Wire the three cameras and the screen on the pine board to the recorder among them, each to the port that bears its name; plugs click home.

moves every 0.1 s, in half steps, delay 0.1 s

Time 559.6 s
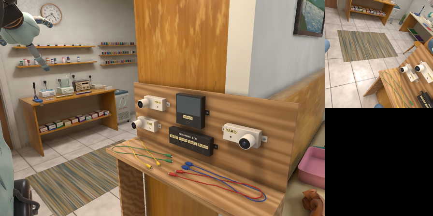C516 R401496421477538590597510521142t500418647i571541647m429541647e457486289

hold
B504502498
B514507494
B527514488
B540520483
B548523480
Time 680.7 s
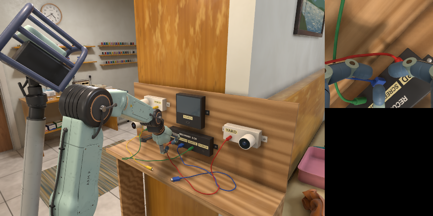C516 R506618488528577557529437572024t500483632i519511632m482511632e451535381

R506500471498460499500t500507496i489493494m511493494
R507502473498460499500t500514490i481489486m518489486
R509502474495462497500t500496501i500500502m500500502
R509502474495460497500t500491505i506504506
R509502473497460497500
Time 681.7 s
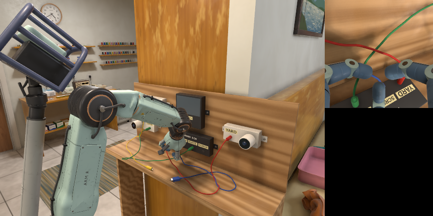C516 R510619473489581557471442576019t500482633i515509632m485509632e454537385

R510506476495462497500
R512508476495462497500
R512508476495462497500
R510508476495462497500
R511508478495464497500
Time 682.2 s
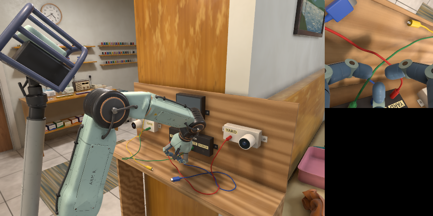C516 R512621466472584547444446563020t500481633i515509632m485509632e462540390

R511510478495462497500
R511510480496462499500
R509508481496464499500
R509508481495464497500
R509510481495462497500
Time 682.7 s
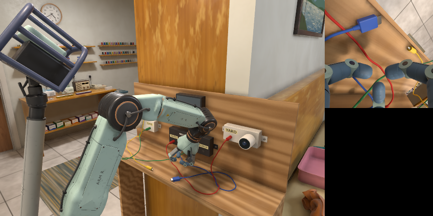C516 R515623460460586532425449542020t500481633i515509632m485509632e470544394

R510510483497462497500
R510510483497462497500
R508510483495462497500
R508512485495462497500
R507512488495464497500
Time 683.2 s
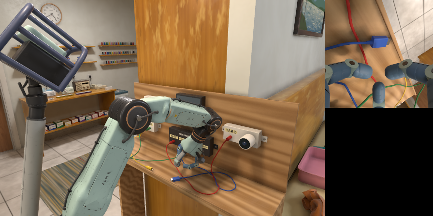C516 R517625454454588513413452514020t500481633i515509632m485509632e476548399

R506510490495464497500
R504512491496466499500
R503510495498472499500
R501508498498478499500
R502504499498488499500
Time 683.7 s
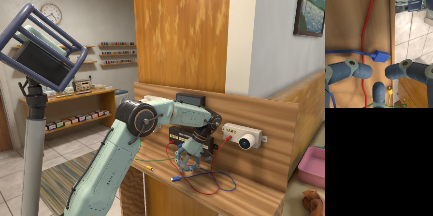C516 R518629451454589495412454488020t500481633i515509632m485509632e479552403

hold
hold
hold
Rt500511507
Rt500516501
Rt500522490
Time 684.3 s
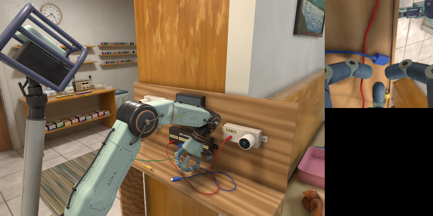C516 R519629451455589492413454484018t500483635i515509632m485509632e480553404

Rt500525483
Rt500523481
Rt500520480
Rt500516480
hold
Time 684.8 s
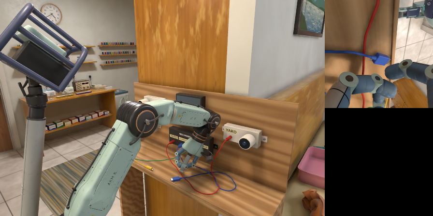C516 R519629451455589492413454484020t500519616i515509632m485509632e480553404

Rt500505493
hold
hold
R498516501502502499500
R498534499502504499500
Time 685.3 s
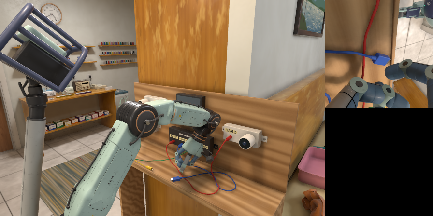C516 R519629451455589492413454484026t500528602i515509632m485509632e480553404

R498544499500504500500
R498546501500504500500
R499536502
R500524500t500500499
R502512499
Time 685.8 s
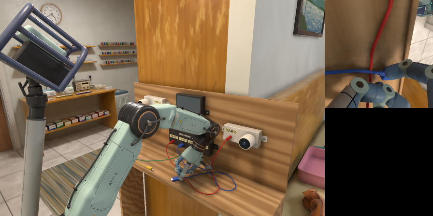C516 R518640451455589494412454486026t500528602i515509632m485509632e481554405

hold
hold
hold
Rt500500501i491495502m509495502
Ri488493496m512493496
Ri488493494m512493494
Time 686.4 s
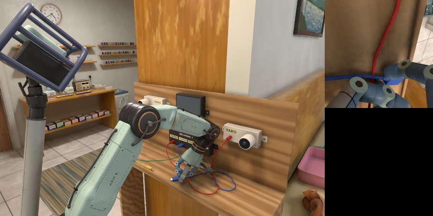C516 R518641451455589494412454486022t500529602i512507634m488507634e481554405

Ri486491489m514492490
Ri485493486m515494487
Rt500500499i485495486m516496486
Ri485498487m516499487
Ri485499489
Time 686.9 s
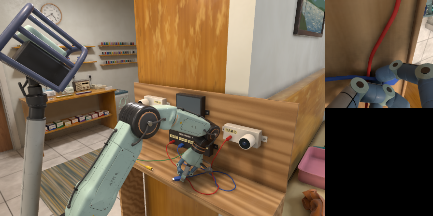C516 R518641451455589494412454486013t500528602i508500629m492499629e481554405

Rm515501490
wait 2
R502478501
R505456505500502500500
R507444509500512500500
R505442509500524500500
